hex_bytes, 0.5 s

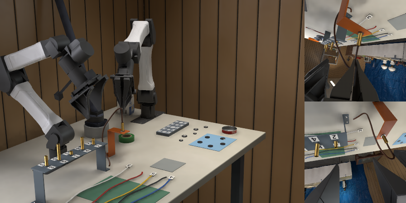R -206 487 1604, 59 79 -18, 38 -7 92, 75. L -113 509 1695, -6 53 -84, 100 2 -6, 4. Camera 686, 0 27 96, 100 2 0

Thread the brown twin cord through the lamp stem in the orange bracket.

80080080080080080000097880C8CB7F884B808FFF
